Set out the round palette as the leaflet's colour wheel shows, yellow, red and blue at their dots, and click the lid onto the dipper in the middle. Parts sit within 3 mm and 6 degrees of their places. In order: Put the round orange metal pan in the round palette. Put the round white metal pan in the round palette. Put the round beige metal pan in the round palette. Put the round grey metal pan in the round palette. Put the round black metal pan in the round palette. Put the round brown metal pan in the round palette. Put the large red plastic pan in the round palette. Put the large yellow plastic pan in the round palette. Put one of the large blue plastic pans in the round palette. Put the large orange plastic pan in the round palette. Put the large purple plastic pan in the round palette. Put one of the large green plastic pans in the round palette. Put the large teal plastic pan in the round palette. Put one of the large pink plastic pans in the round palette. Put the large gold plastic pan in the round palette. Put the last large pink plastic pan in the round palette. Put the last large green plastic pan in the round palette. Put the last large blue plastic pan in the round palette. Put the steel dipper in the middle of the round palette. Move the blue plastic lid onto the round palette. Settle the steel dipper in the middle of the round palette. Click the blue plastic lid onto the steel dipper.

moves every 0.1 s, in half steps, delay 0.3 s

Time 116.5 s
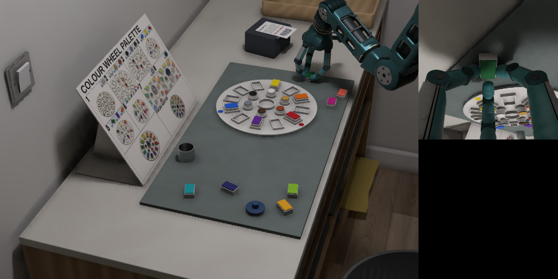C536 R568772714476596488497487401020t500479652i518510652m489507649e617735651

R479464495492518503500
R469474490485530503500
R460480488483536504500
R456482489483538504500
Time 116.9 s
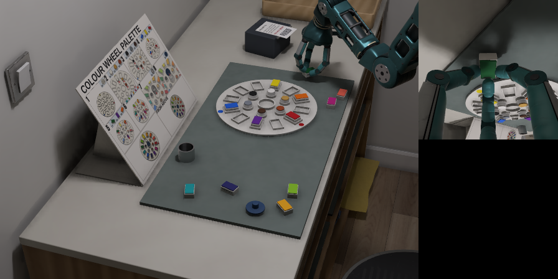C536 R567767713474596487493485401017t500479652i517510652m492504648e616734653

R455484487485540503500
R457486486487540502500
R457488486490540500500
R454488486490540500500
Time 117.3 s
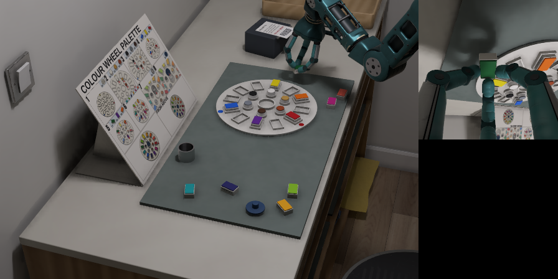C536 R558763711467593484467473409017t500479652i517510652m492504648e610731656

R451490485492542498500
R451492485496542498500
R448494485502542499500
R444496485506540501500
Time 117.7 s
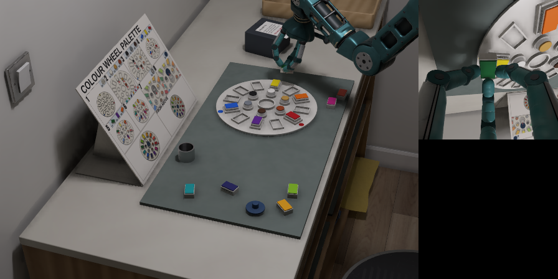C536 R548760707462592488442466426017t500479652i517510652m492504648e603727658

R441500485512540504500
R438502484516538506500
R434506482517538503500
R434510482516538499500
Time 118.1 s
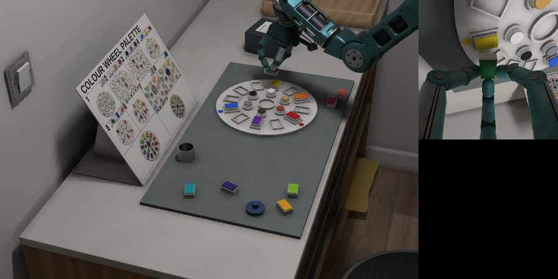C536 R536759705461592502422467447017t500479652i517510652m492504648e595723657

R439512481515534490500
R447514483512526482500
R464512486508518480500
R479510487505512479500i489495495m501501499
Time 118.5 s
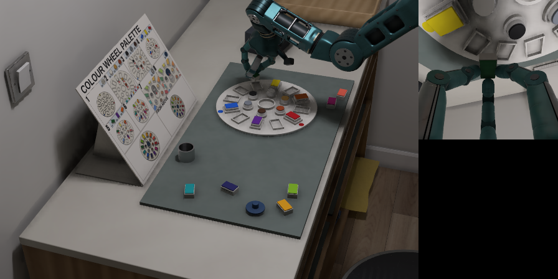C536 R522761701464590524409473468017t500479652i517510652m492504648e586719652

R490506490504506481500i489495495m501501499
R494502492503502486500i489495495m501501500
R498502494i489495495m501501500
hold
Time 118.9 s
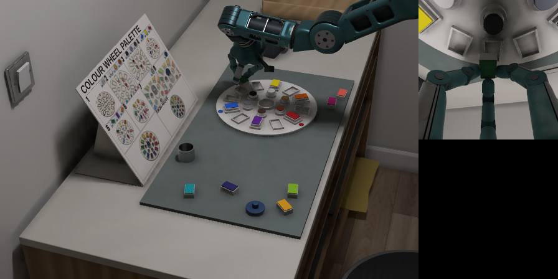C536 R515764699482592534403489478017t500479652i517510652m492504647e571705651

R502502499499500498500
hold
hold
R498504501498496501500
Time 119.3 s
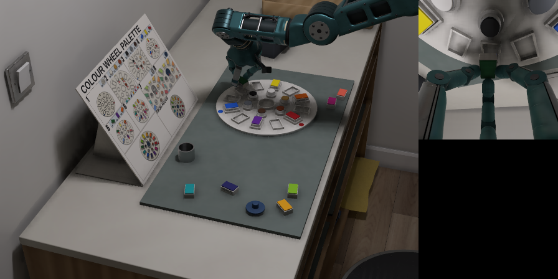C536 R515764698486593535403493479017t500479652i517510652m493504647e567699650

R498508501498494501500
R500512500
R500514500500498500500
R500514500
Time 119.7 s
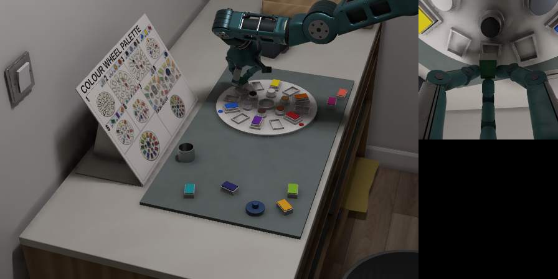C536 R515765698486593534403493477017t500479652i517510652m493504647e566698651

R499512498
R499508496
R498502494498500501500
R501502497492500503500
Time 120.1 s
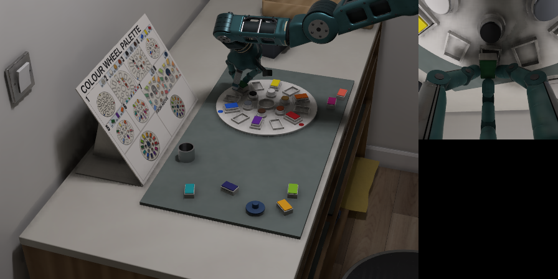C536 R515768698485593533403493476017t500479652i517510652m493504647e566698651

R502504503486500505500
R502508506482500505500t500506498i492497497m497503502
R502508506482500505500i493497497m497503502
R501502504488500503500i492497497
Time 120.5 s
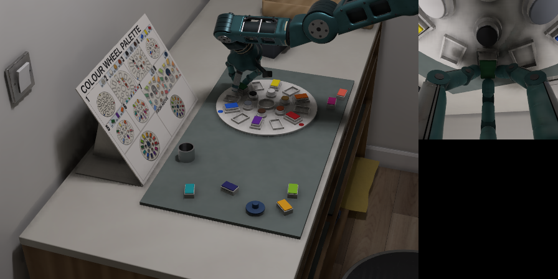C536 R515769697484594530403491476016t500479652i517510651m493504647e567698651

Ri492497497
Ri492497497
Ri492497497
Rt500504498i494498497
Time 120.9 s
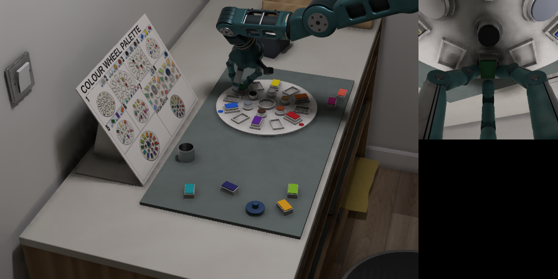C536 R515770698481596520404486477019t500479652i517510652m490506649e567696655

R500502500t500501499i498499499
Rt500499500i501500500
Rt500499500i501501500m499501500
R500500500t500499500i502501500m498501500
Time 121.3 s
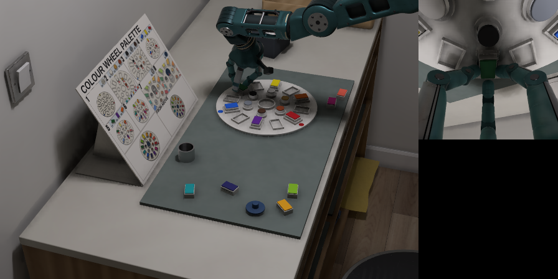C536 R515770698481596520404486477020t500479652i518510652m489506649e567696655

R500498500t500498500i503502500m497502500
R500496500t500495500i506503501m492505501
R500482500t500489500i510506501m486508503
R498472497501500502500t500488500i512507501m483510503
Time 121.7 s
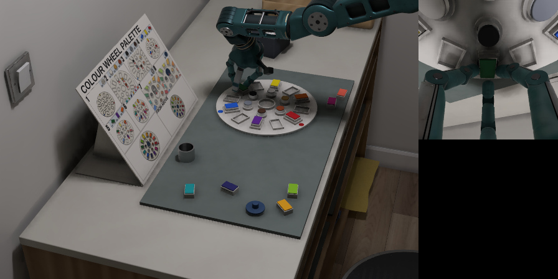C536 R515770698481596520404486477023t500476653i519511652m488507649e567695656

R488474486503504512500i509505500
R480482475507508524500m492505501
R480488463506510534500
R480488456506510537500m498501500
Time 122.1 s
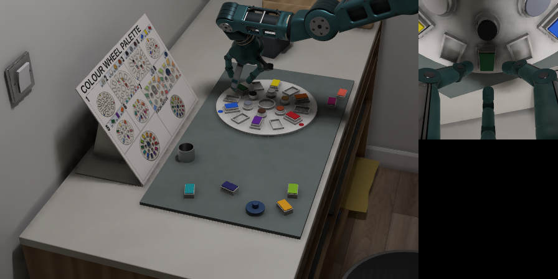C536 R514766697479596520404484477049t500465653i529517653m474515652e568698655

R480486443503510539500
R481484433500510539500m499501500
R479486420493510536500
R475486410488510532500
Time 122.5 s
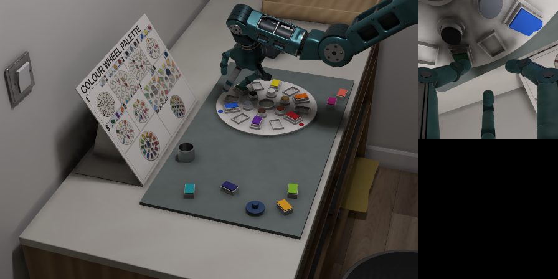C536 R509762689458587527409462483057t500463653i532519652m469518652e577713648

R473488404485510527500
R472490405481510522500
R472492405478510517500
R470494407475510512500
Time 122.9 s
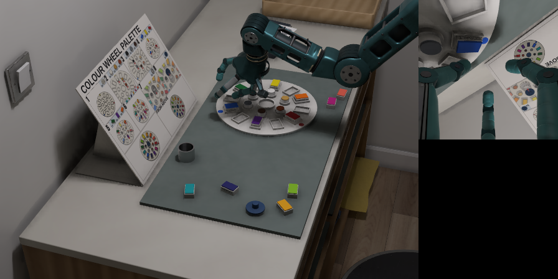C536 R504759671439575527421439493058t500463653i532519652m468519652e585723638

R470496407476510507500
R470496407475510503500
R472500405474512498500
R472500405473512496500
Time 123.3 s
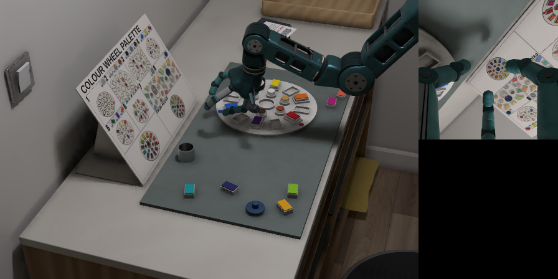C536 R498757652433571521429430508058t500463653i532519652m468519652e586725632

R472502405473514499500
R472502405472516502500
R471504404471518503500
R470506407471520503500
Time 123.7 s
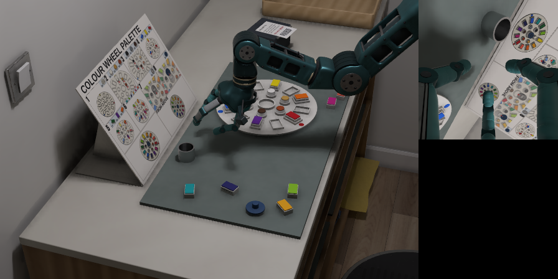C536 R491757628435575512431435530058t500463653i532519652m468519652e581721626

R468506408470522501500
R469508412468524500500
R470508417469526497500
R473508422471526493500
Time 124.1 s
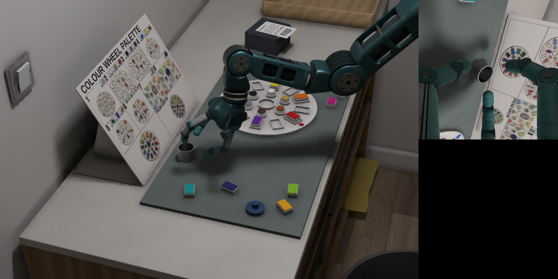C536 R485758607435576506438443554058t500463653i532519652m468519652e576717619

R476508429473526489500
R477510438477526487500
R482508452482524488500
R489506466489518491500
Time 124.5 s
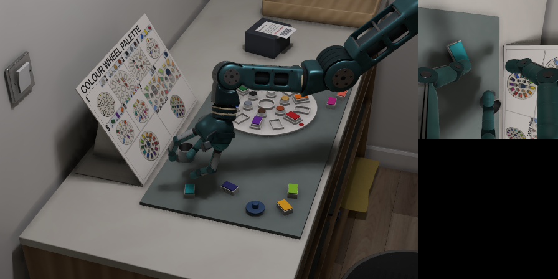C536 R479760591439579502448457574058t500463653i532519652m468519652e571710613

R494502485494510495500
hold
hold
hold
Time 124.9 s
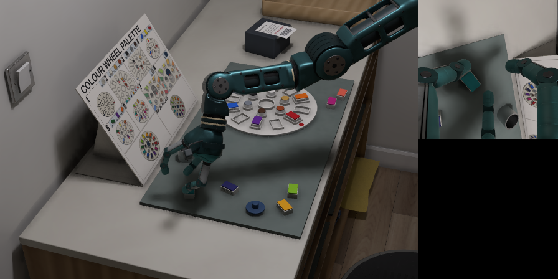C536 R476762579447585502460473587058t500463653i532519652m468519652e564699608

R500500500
R504506502
R507516507
R511524512
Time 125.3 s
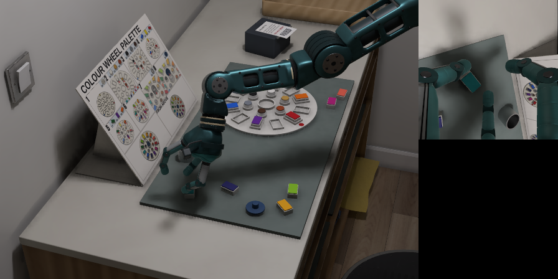C536 R476762579447585502460473588058t500463653i532519652m468519652e563697608

R511526512
R506524508
R503522505
R501516502
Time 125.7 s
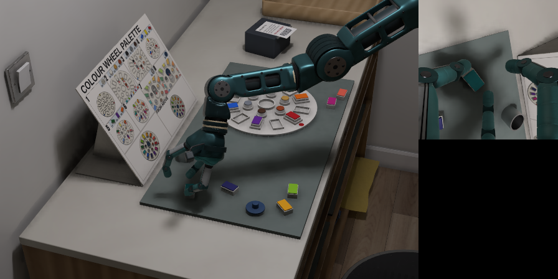C536 R477765580447585502460473588058t500463653i532519652m468519652e564700609

R500514500
R500508500
hold
hold
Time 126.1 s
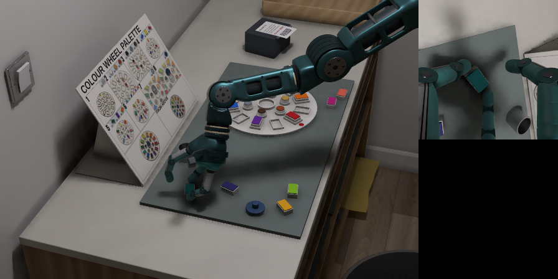C536 R478770582447585502460473588058t500463653i532519652m468519652e565701609

hold
Rt500503500i498499500m502499500
R499500498t500506500i493496500m507496500
Ri491495500m509495500
Rt500506500i496498500m504498500
R501500502t500505500i496498500m504498500
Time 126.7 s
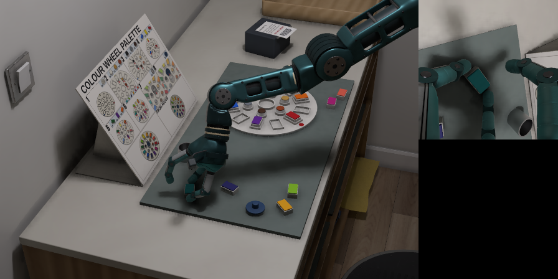C536 R478771582447585502460473588057t500463653i532518652m468519652e564700609

Rt500504499i497498499m504498499
Rt500506497i493496497m509495496
Rt500508497i491495496m512493495
Rt500508497
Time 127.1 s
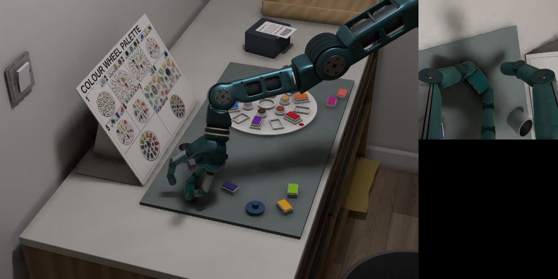C536 R478771582447585502460473588043t500470653i525515652m474515653e564700609

R500496500t500509497i495497498m511494496
R500482500
R502470506500502500500
R508466529501508502500
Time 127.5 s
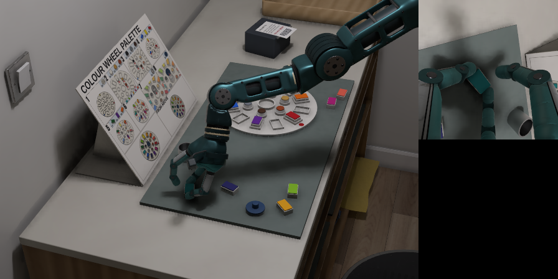C536 R478771582447585502460473588036t500471652i518510649m476514652e564700609

R514464553502514503500
R524468574504522502500
R528470587506530498500
R529474592506538498500
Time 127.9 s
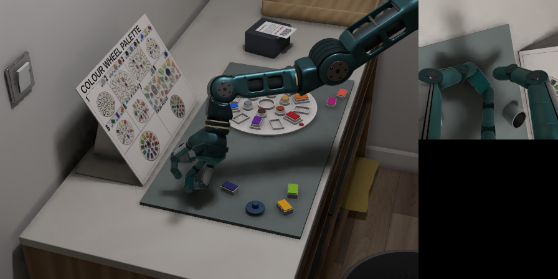C536 R479766584447585503462473589033t500471652i515509648m476514652e567705611

R527478593505542497500
R527482593504544495500
R527484593502546496500
R528488590501548497500
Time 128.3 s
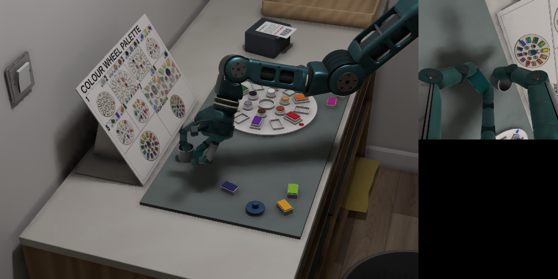C536 R484759603449584517482470594033t500471652i515509648m476514652e575716617

R525490587501548497500
R524494585499548498500
R523498584497546499500
R524500581497546499500
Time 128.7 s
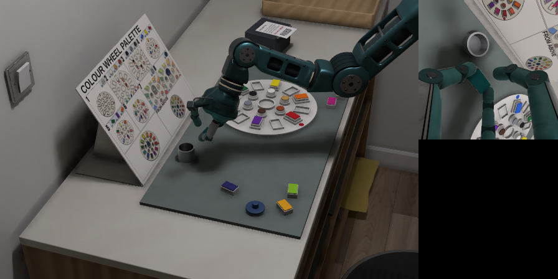C536 R491755623460585534514469594033t500471652i515509648m476514652e579720622

R523502579497548499500
R521504577497548502500
R523506579495546503500
R524508578495546503500
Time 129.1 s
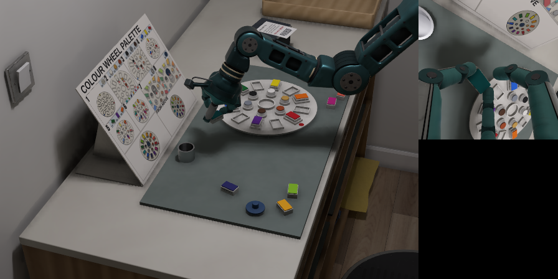C536 R496755640473586543542471586033t500471652i515509648m476514652e581721627

R523510576496546505500
R523514576495546506500
R523516576496546508500
R521518577496546508500
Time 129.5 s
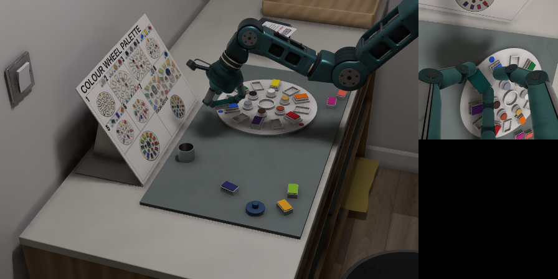C536 R502756659490588547573475564033t500471652i515509648m476514652e582722633

R522520575496544508500
R520518564498536508500
R515516550500528507500
R509510528499516503500
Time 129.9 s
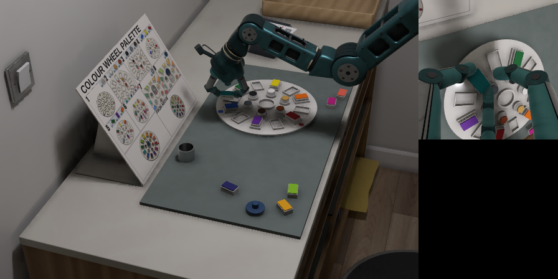C536 R507760676502590544592481535033t500471652i515509648m476514652e584722639

hold
hold
hold
R502506499501500502500
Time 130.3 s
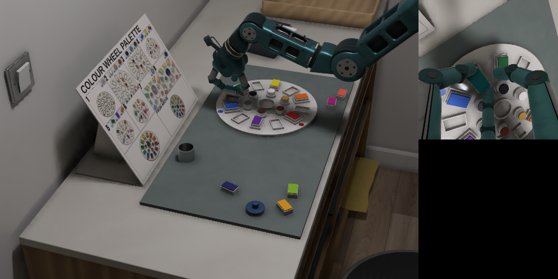C536 R510763687507591542598486515033t500471652i515509648m476514652e584721643

R503512501
R501514502m511495496
R500514500m511495496
R500514500m511495496
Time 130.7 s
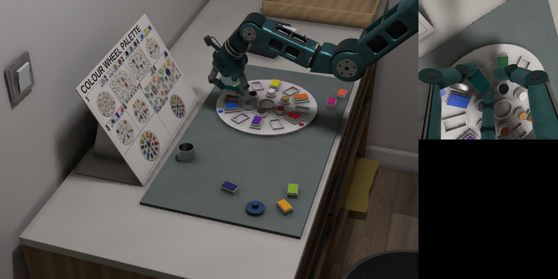C536 R510764687507591542598486514033t500471652i515509648m476514652e585722643

R500514500m511495496
R504508502m511495496
R507502503502500499500m511495496
R503502501505500494500m511495496
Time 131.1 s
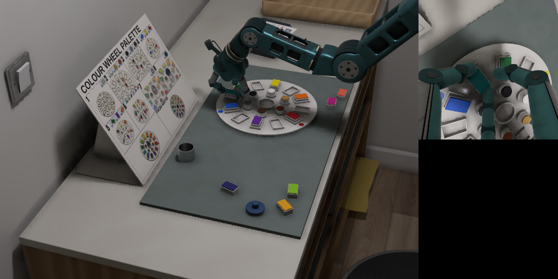C536 R511767687506590542598486514033t500471652i515509648m476514652e585722643

R498504497509500489500m511495496
R494504495511500485500m511495496
R494504495511500485500m511495496
R496504498m511495496
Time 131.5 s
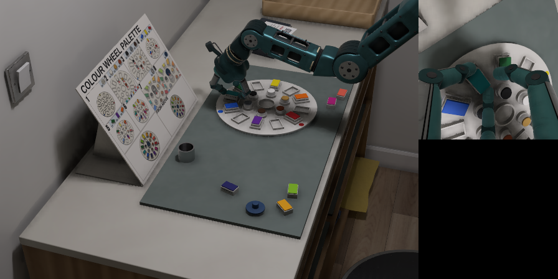C536 R511768687508590544598484514033t500471652i515509648m476514652e585722642

R499500498503500498500m511495496
Rm511495496
Rm511495496
Rt500507498m509497497
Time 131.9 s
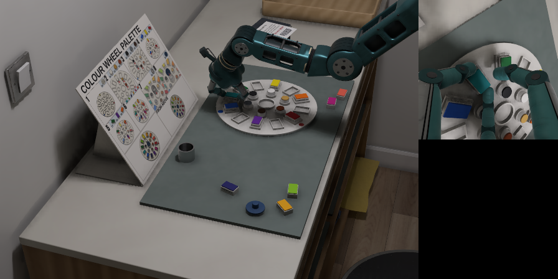C536 R510769687516585550596474512033t500471652i515509648m476514652e581719641

R498502501t500502499m503499499
Rt500499500m499500500
Rt500499500i501501500m499501500
Rt500498500i502501500m498501500
R500500500i503502500m497501500
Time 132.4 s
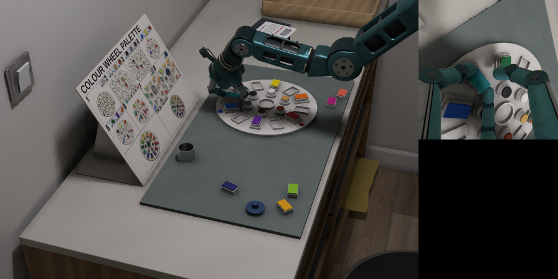C536 R511769687517585551596474512033t500470652i515509648m476514652e581719640

R502496499t500495500i508505502m494503501
R504480499t500495500i511507503m493504501
R513466498497500499500t500497500i511506503m496503501
R541468496496500501500i508505502
